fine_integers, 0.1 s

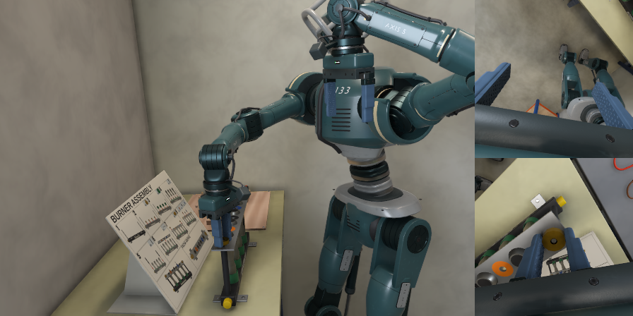R 527 116 175, 0 0 -100, 81 59 0, 28. L 289 308 475, 1 0 -100, 0 -100 0, 110. Base. Camera 842 1045 615, -36 -90 -24, -92 39 -8
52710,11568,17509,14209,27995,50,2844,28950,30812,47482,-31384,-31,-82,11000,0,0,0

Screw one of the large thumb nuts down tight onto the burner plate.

52709,11572,17538,20138,24076,41,63,28973,30786,47493,-31383,-29,-81,11000,0,0,0
